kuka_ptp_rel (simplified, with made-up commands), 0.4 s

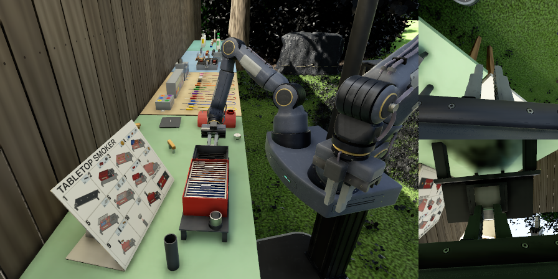R joints 49 47 4 111 53 65 -164, 384 -222 104, 30 92 -26, -95 31 0, 15. L joints 17 -12 -7 114 -21 71 2, 272 387 298, 0 0 -100, -34 94 0, 16. Torso joints 574. Base. Camera 618 729 675, -20 -85 -48, -97 23 -1

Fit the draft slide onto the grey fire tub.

R: PTP_REL {A1 0.07, A2 0.20, A3 0.00, A4 -0.04, A5 0.06, A6 -0.09, A7 -0.08}
R: GRIP(25.9)
